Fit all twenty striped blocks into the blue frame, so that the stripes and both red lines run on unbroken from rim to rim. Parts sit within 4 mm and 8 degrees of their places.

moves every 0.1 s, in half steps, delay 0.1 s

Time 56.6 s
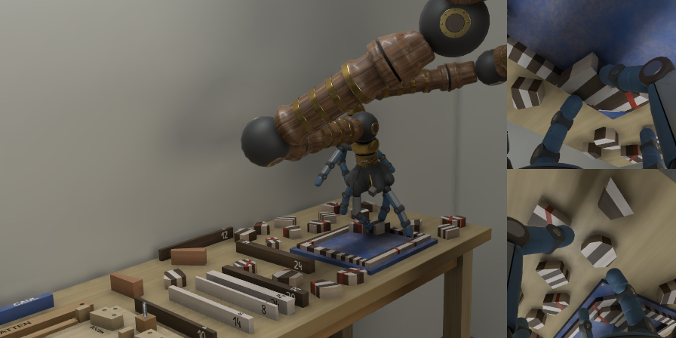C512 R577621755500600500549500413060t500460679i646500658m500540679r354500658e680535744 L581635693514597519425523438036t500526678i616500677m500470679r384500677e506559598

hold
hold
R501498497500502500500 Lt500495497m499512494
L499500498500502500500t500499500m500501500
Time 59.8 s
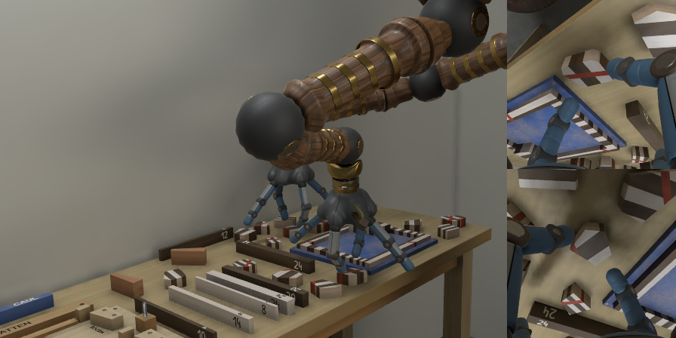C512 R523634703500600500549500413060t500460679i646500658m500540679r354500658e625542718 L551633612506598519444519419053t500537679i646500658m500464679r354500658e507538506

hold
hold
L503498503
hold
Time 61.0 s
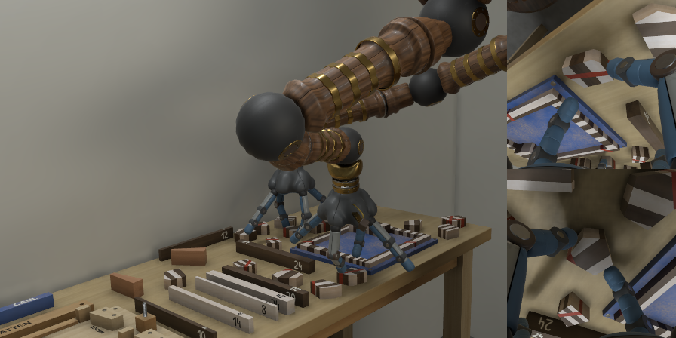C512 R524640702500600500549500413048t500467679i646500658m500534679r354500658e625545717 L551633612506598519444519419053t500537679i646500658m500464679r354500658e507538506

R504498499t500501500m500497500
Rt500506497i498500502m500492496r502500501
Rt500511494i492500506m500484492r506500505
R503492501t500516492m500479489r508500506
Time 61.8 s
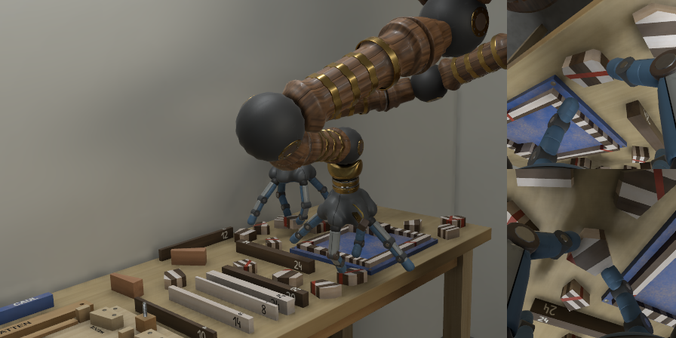C512 R526629701500600501539501408042t500470678i633500667m500531679r366500667e628542721 L551633612506598520444519419053t500537679i646500658m500464679r354500658e507538506

R545466490500582500500i492500505r508500505
R547482489497584499500i492500505r508500505
R545492490497584499500i492500504r508500504
R545496490499586498500i492500504r508500504e533532503
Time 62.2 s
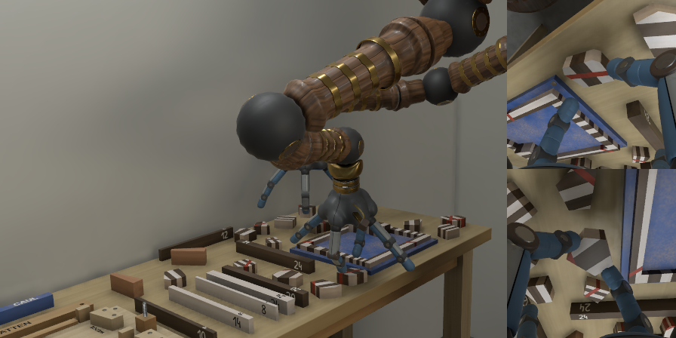C512 R534623700500600500484500401042t500470678i625500672m500531679r375500672e635546724 L551632612506598520444519419053t500537679i646500658m500464679r354500658e507538506

R543498489500588500500i493500504r507500504e530532502
R543500489500588500500e531536497
R543500489499586498500i496500502r504500502e531540491
R541498491499586498500e529542487
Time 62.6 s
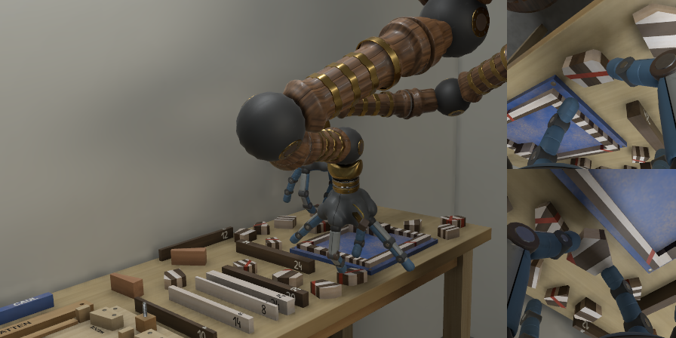C512 R544623697499600500420500440042t500470678i617500677m500531679r382500676e646556724 L551632612506598520444519419053t500537679i646500658m500464679r354500658e507538506

R541500491500588500500e531546486
R541500489500588500500e532548484
R545500490500586500500e533548479
R547500489499586498500e535550474
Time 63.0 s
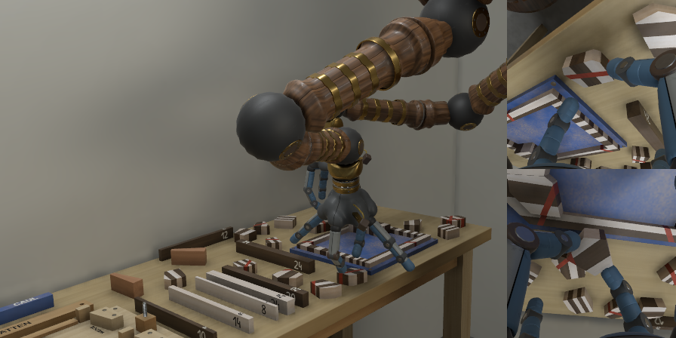C512 R554624695499600501400499503042t500470678i615500677m500531679r384500677e654567721 L551632612506598520444519419053t500537679i646500658m500464679r354500658e507538506

R549502488499584498500e538554469
R553508487500580500500e541554466
R543516489500560500500e535534481
R530526493500536500500e523508500
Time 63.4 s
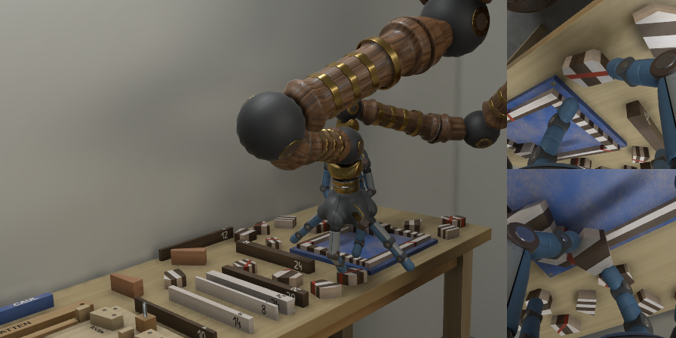C512 R564626693499600500418499557042t500470678i615500677m500531679r384500677e663578714 L551632612506598520444519419053t500537679i646500658m500464679r354500658e507538506

R516520496500516500500e509496507
R506506498499504498500
hold
hold
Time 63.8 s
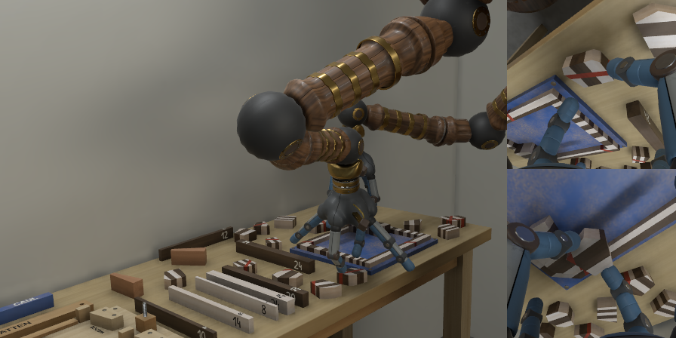C512 R565628692500600500423500563042t500470678i615500677m500531679r384500677e665578715 L551633612506598519444519419053t500537679i646500658m500464679r354500658e507538506

R504502500e501494508
R505506502499498503500e503488514
R503514503e504482518
R503522501e502490510
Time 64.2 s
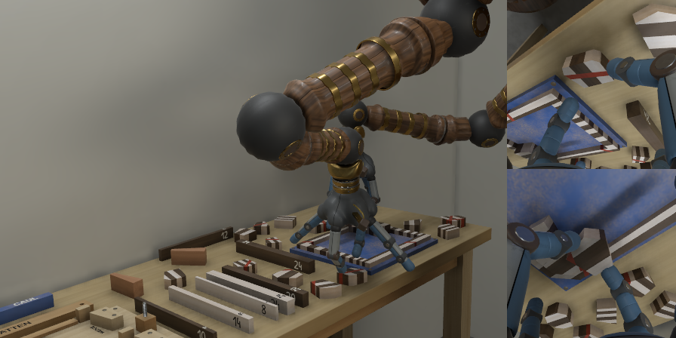C512 R565630693499600500422500563042t500470678i615500677m500531679r384500677e666575718 L551632612506598520444519419053t500537679i646500658m500464679r354500658e507538506

R502526499500500500500e499502498
R502526499e500506494
R503520501
R503514503
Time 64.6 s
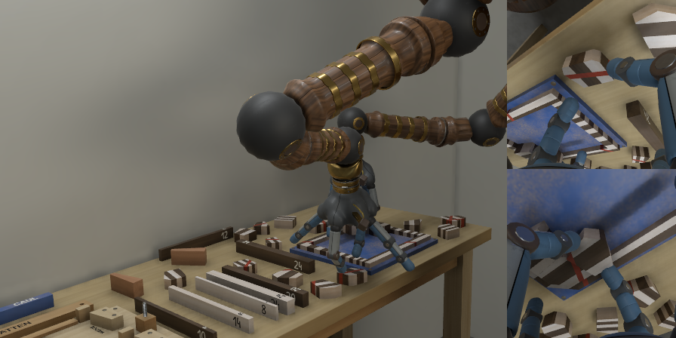C512 R565636693500600500422500563042t500470678i615500677m500531679r384500677e667576717 L551633612506598519444519419053t500537679i646500658m500464679r354500658e507538506

R501506504
hold
hold
hold
Rt500507497m500489495 L505524502t500496500m500506499
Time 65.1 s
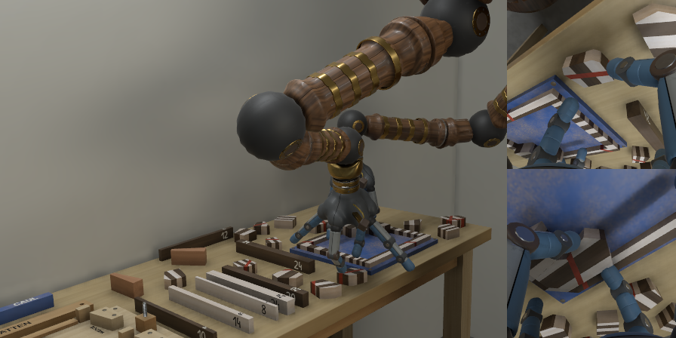C512 R565637693500600500422500563042t500470678i615500677m500531679r384500677e667577717 L551633612506598519444519419053t500537679i646500658m500464679r354500658e507538506

Rt500501500m500499500 L506546504
Rt500499500m500501500 L503532503t500496500m500505500
Rt500499500m500502500 Lt500496500m500504500
Rt500498499m500502499 L501498497t500496500m500504500
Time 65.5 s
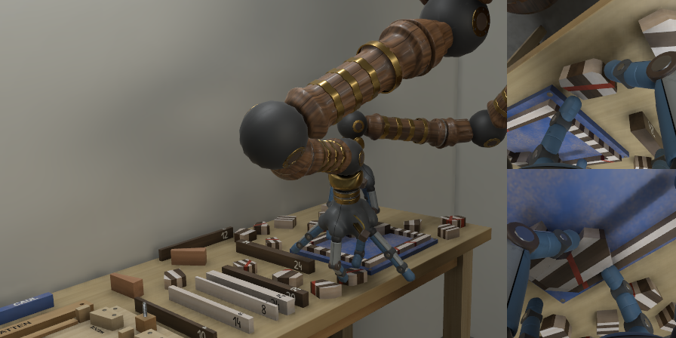C512 R565637693500600500422500563045t500468679i615500677m500532679r384500677e667576717 L552639612506598519444519419044t500532679i646500658m500469679r354500658e508541507

R504498499t500498499m500503499 Lt500496500m500505500
R504494499t500494500i513500494m500505500r487500494 Lt500496500m500505500
R502488499t500495500i517500491r483500491 Lt500501500m500505500
R503474501i517500490r483500490 Lt500501500m500507500
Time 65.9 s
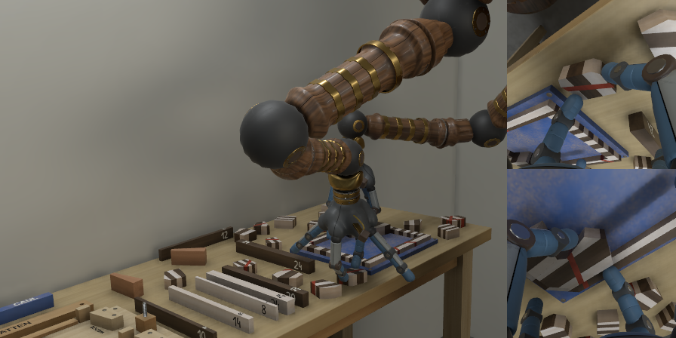C512 R565637693499600500422500563051t500465678i617500676m500535678r382500676e667576717 L552639612506598520444519419039t500529679i646500658m500471680r354500658e508541507

R504460505t500499500i516500489m500502500r484500489 Lm500507499
R512446526500492500500i514500489r486500490 L502498499m500508499
R520444554500480500500i511500491r489500492e515460539 L502492499m500509498
R530462587500464500500i507500494r494500495e533452550 L503460503498498501500t500496498m500507496
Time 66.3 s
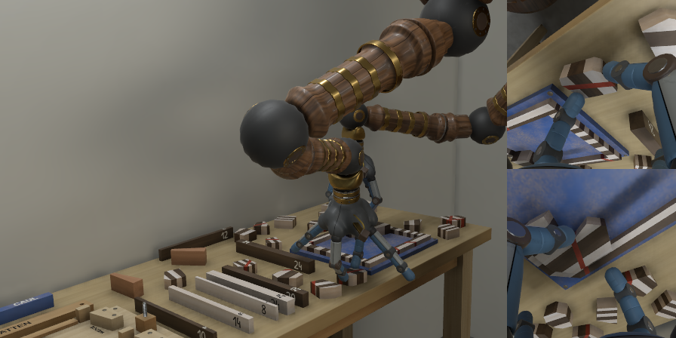C512 R567627697499600500419499559058t500461679i641500662m500538679r358500661e668571722 L552638612506598520444520419037t500532680i646500658m500475681r354500658e508541506

R538484608500450500500e546450549 L507428514500492500500t500489495i496500503m500513492r503500503
R540496613499440498500 L521432552500474500500t500484492i493500506m500520488r507500506
R539498611499436498500r498500498 L534450587500454500500t500484492i492500506m500523487r507500506
R535498600500440500500 L538472597500444500500t500486494i492500506m499524487r508500506
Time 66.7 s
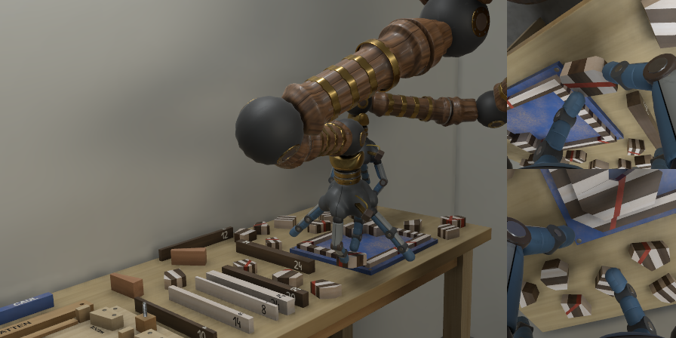C512 R574623720500600500403500522058t500461679i645500658m500539679r356500659e679560732 L554626620503598520456520412035t500529678i641500661m501475680r358500661e507549516

R530498587501446502500 L534490592499442503500i492500506r508500506
R529498579502450499500e524458525 L534498587499440503500i492500505m497525486r508500506
R528498577502454499500e519458523 L536498585501438502500i492500505r508500505
R527498578503456501500 L533500584503438501500i492500505r508500505
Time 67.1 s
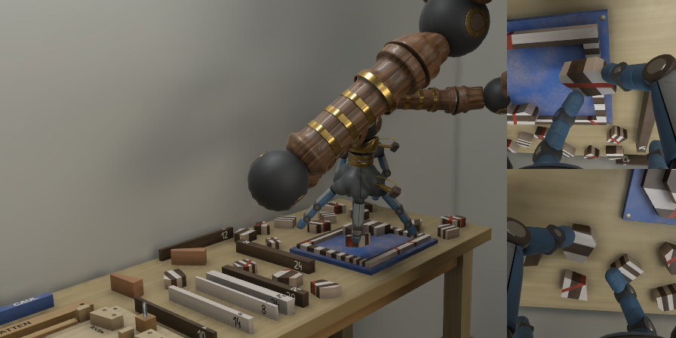C512 R580624738500600499401500485058t500461679i645500658m500539679r356500659e684554737 L560623638495598519494519402035t500529678i633500667m501474681r366500667e512569536

R528500575501460502500 L532500580501440502500i492500505r507500504
R523506562500470500500 L528500571501448502500i492500505r508500504
R517512547502478499500 L525500561501456502500i491500504r507500504
R515516539502482499500 L523500556501460502500i493500503r506500503e543532582
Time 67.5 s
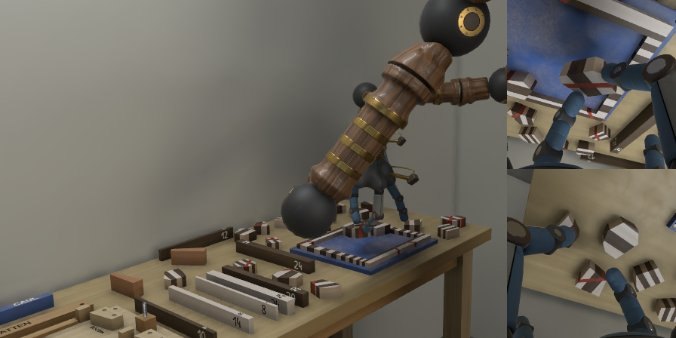C512 R586625755500600499411500455058t500461679i645500658m500539679r356500659e689547740 L567623657487598514540518410035t500529678i622500674m501474681r377500674e530592564

R512514538503484501500 L522500554503462501500i495500502m497526485r506500503e502498587
R510518526503490501500 L521500558503462503500e475474594
R506524511500496500500 L522500564503464501500e475466601
R501528502500498500500 L522500566502466499500e487468597
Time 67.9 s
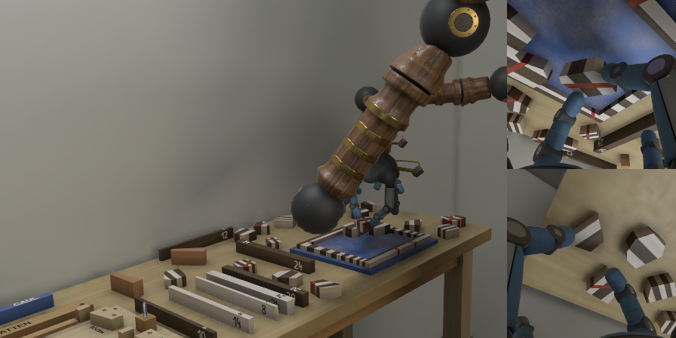C512 R588629763500600500416500446058t500461679i645500658m500539679r356500659e689548740 L571624670482598509565519426035t500529678i617500676m500474681r383500677e529589584

R500524500 L523506562502468499500e494470583
R501512497 L518516549503476501500e495472562
L512520532503488501500e491478540
L505512513502496499500e493488515
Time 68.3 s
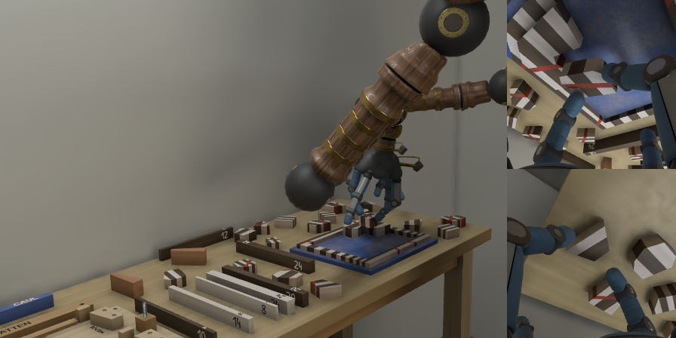C512 R588634764500600500416500445058t500461679i645500658m500539679r356500659e689549739 L575626681480598505579519441035t500529678i616500676m500474681r383500677e529584598

Le496496501
hold
hold
hold
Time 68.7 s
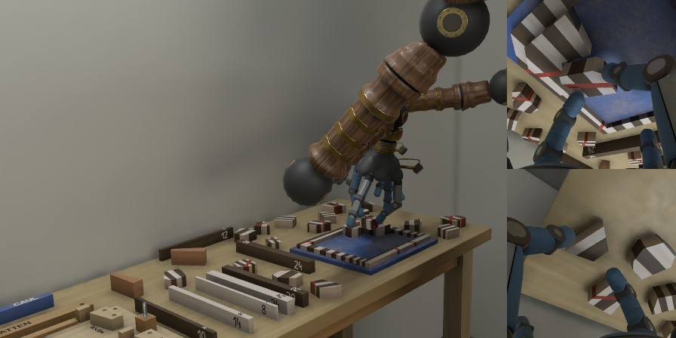C512 R588634763500600500416500445058t500461679i645500658m500539679r356500659e689549739 L576627683480598505580519443035t500529678i616500676m500474681r383500677e528583600

hold
R499498496
L499500496
hold
hold
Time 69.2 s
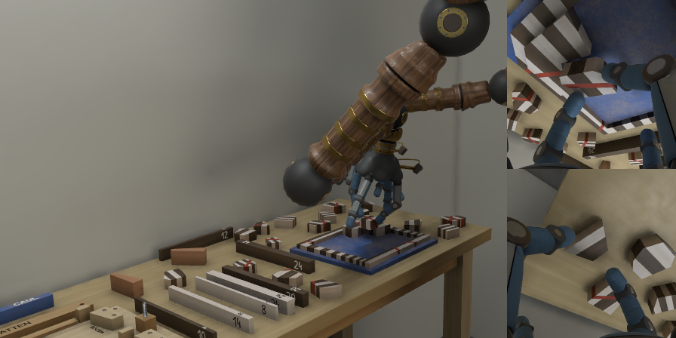C512 R588634763500600500416500446058t500461679i645500658m500539679r356500659e689549739 L576628683480598505580519443035t500529678i616500676m500474681r383500677e528583599

hold
L500498496506498504500e482484504
L499500496512496508500e469468509
L497510497509498507500e469464514
L499522498t500488494i499500501m498527484r501500500e471466515
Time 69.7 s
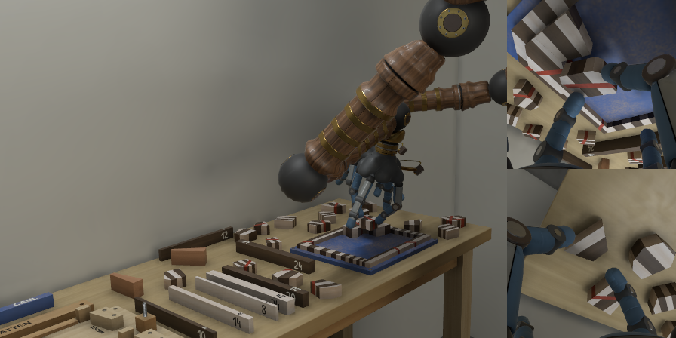C512 R588634763500600500416500446058t500461679i645500658m500539679r356500659e689549739 L575628683477597509580524445035t500529678i616500676m500474681r383500677e524580600

L501526497500500500500e474466516
L499524498e478468517
L499518503e489482510
L500512504e498494507
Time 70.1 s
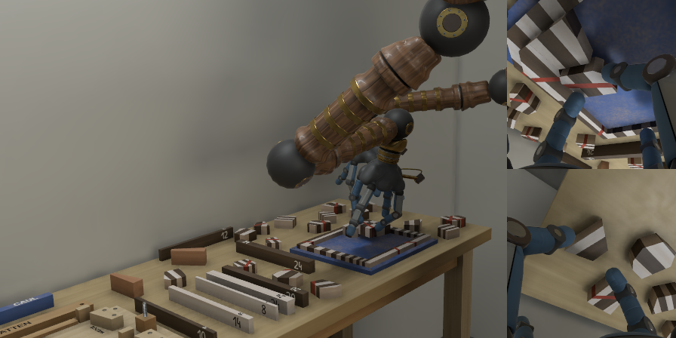C512 R588634763500600500416500446058t500461679i645500658m500539679r356500659e689549739 L575634683475596510579526445035t500529678i616500677m500475680r385500677e519572604

L501506502
hold
L499498498
hold
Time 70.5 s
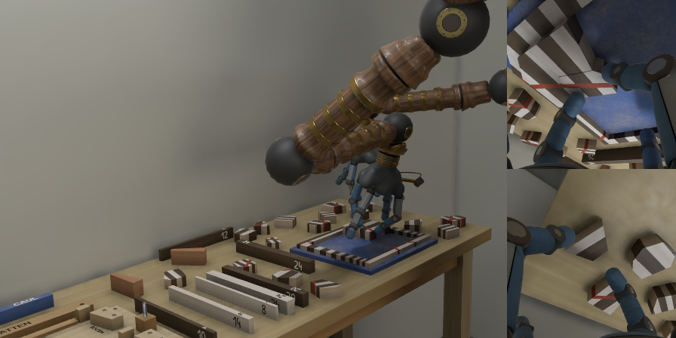C512 R588634763500600500416500446058t500461679i645500658m500539679r356500659e689549739 L575635684475596510580526445035t500529678i615500677m500475680r385500677e519572604

R499502496t500502500m500498500r498500498 Lt500491497m498521489
R499522496t500505500m500495500 Lt500497499m499507497
R499540496 Lt500501500m500499500
R501530497t500505500m500495500 Lt500501499m500498500
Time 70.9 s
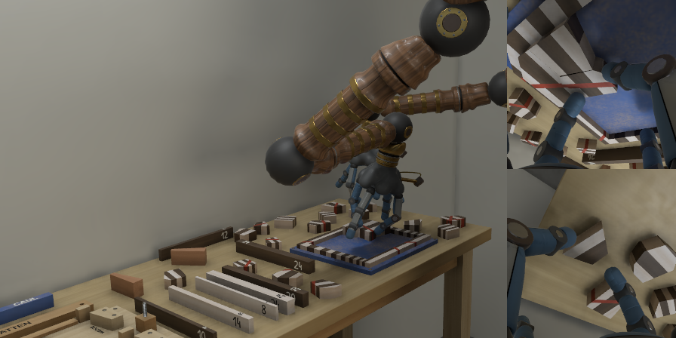C512 R587639763500600500416500446050t500465679i645500658m500535679r357500660e688552738 L575635684476596510580526445036t500530679i615500677m500474681r385500677e519572604

Rt500504500m500495500e492498501 Lt500502499m500497500
Rt500504500m500495500 Lt500502500m500497500
Rt500505500m500495500 L501498497t500505500i506500497m500493499r494500497
Rt500505500m500495500 L501494497t500511501i517500491m500487499r484500491
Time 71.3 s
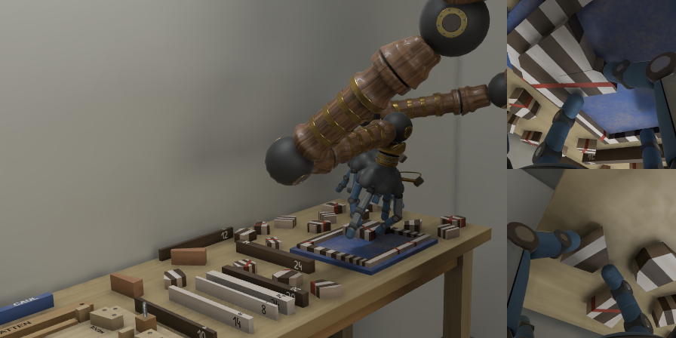C512 R588640763500600500416500446040t500470679i645500658m500530679r357500660e688551738 L575635684476596510580526445042t500533678i616500677m500471680r384500677e519572604

Rt500505500m500495500 L501488497t500511500i519500489m500487499r483500491
Rt500505500m500495500 L499474498t500507500i518500489r483500490
Rt500505500m500495500 L495460493t500501500i514500490m500496500r486500490e478468515
Rt500504498i499500501m500493497r498500498 L476452470499502498500t500498500i511500491r488500490e443426506
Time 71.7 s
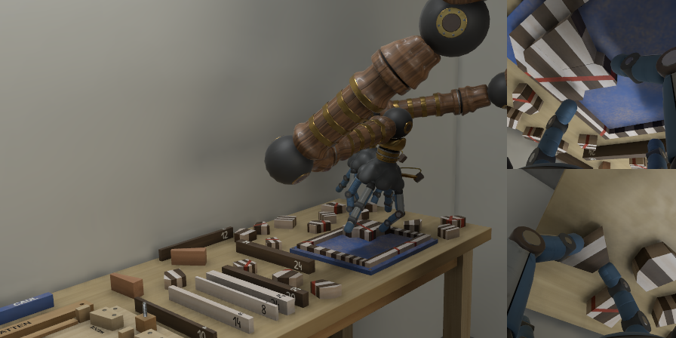C512 R588640763500600500416500446032t500475679i645500658m500526680r357500660e688551738 L575631684476596510580526445065t500543679i636500666m500459679r365500667e518571604

R499492496t500509495i495500504m500485492r502500501 L454452445496502495500i507500494r491500493e426416472
R498460494t500513492i492500506m500478487r506500505 L430468421493502492500i504500496e430444419
R494426485502494499500i492500506m500480488r508500506 L418486405491504488500i505500496e437462382
R481422449502472499500t500515492i492500506m500480489r506500505 L413494398489504487500i503500497e446468364
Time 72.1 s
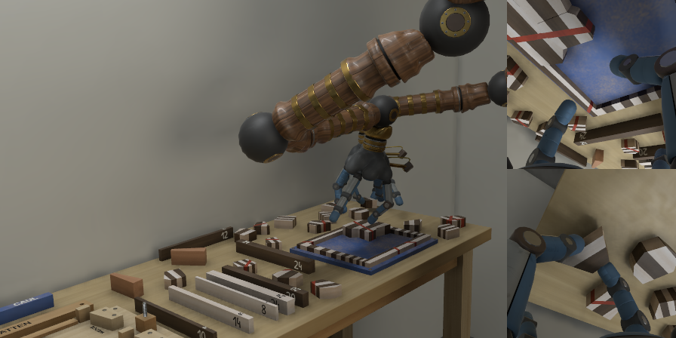C512 R587632762500600501417500444029t500475678i639500663m500524678r365500667e689548740 L561623669481598508579520442063t500541679i643500660m500459679r354500658e501555590

R466438413499448498500i492500505r505500503 L412496400488504485500e458466362
R458466392499428498500i492500505r502500501 L413498402486504484500i501500499e467462365
R453490383499416498500i492500505r502500501 L413496402486506484500r500500499e477456370
R454500387497410499500i494500504r506500503 L413496402486506484500e488454374
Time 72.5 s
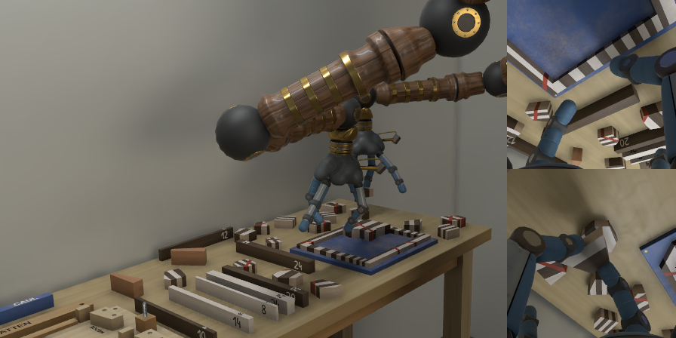C512 R580623743500600501448501414029t500476678i631500668m500524678r370500670e685543742 L545622650491600500579507439063t500541679i646500657m500459679r354500658e495549566

R458500392498410501500i494500504r506500504 L415496402486504486500r499500499e496452384
R461498395498410501500i494500504r506500504 L415496403486504486500r495500496e502452395
R460498393500410500500i494500504m499480490r506500503 L418496405487504488500r495500496e507452408
R457498390500410500500i493500504r501500501 L419496408488504490500r497500497
